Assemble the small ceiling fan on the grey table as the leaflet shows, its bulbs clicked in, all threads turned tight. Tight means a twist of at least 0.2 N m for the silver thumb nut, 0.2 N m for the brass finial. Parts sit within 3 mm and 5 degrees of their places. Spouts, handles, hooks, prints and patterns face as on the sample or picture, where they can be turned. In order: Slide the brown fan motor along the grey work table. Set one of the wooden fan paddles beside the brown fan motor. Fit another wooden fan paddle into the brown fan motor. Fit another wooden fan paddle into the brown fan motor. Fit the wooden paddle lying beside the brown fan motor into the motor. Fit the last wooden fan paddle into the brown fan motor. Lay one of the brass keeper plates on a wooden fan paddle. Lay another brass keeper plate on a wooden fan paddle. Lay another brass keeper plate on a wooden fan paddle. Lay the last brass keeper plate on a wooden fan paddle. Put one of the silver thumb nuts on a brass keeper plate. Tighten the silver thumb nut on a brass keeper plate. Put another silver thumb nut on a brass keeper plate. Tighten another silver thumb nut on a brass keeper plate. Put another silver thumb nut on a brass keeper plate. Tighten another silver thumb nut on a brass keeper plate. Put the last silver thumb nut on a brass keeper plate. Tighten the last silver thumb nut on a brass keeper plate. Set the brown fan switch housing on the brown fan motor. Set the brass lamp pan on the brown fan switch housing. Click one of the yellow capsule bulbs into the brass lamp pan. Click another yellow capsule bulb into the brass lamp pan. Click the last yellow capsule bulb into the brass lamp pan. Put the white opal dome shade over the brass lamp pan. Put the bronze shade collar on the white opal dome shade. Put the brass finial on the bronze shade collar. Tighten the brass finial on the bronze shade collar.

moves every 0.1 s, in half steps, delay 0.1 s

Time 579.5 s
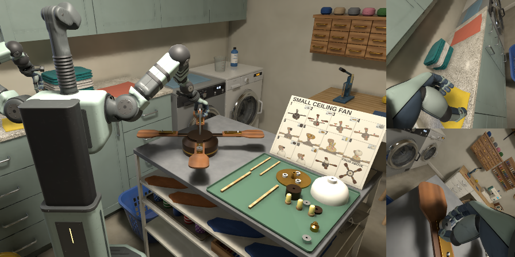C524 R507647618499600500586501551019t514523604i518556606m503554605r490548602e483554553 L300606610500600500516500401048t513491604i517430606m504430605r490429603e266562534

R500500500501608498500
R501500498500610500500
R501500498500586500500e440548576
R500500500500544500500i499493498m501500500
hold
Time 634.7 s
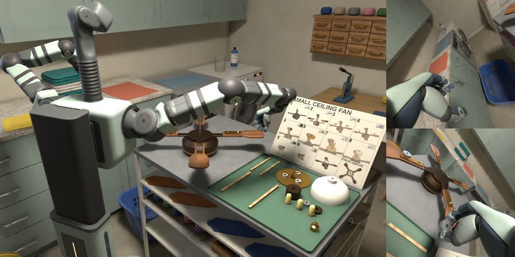C524 R571632547500600500437500578020t512522605i518554605m503553605r489548602e531571483 L366606613500600500480500402048t513491604i517430606m504430605r490429603e310562553

B517518534
B510510520
hold
hold
hold
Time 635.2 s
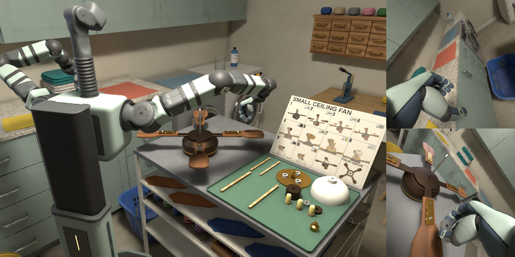C524 R560632569500600500431500572020t512522605i518554605m503553605r489548602e525571507 L351606617500600500489500401048t513491604i517430606m504430605r490429603e298562552

hold
hold
hold
hold
hold
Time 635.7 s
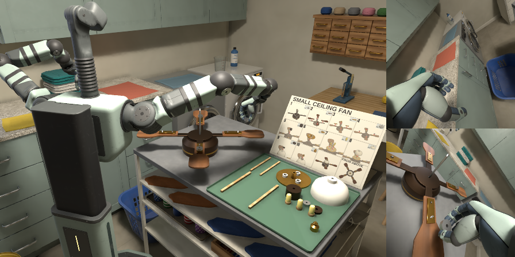C524 R561632569500600500431500572020t512522605i518554605m503553605r489548602e525572507 L351606617500600500489500401048t513491604i517430606m504430605r490429603e298562552

hold
hold
R485496502
R470496507
R456502513500498500500
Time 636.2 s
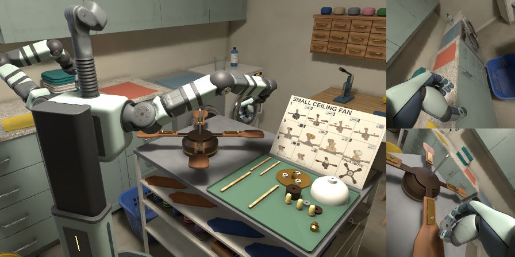C524 R559632569500600500431500572020t512522605i518554605m503553605r489548602e525571507 L352606617500600500489500401048t513491604i517430606m504430605r490429603e298562552

R454512513
R467522507
R485524502501500503500
R494518498
R499506497
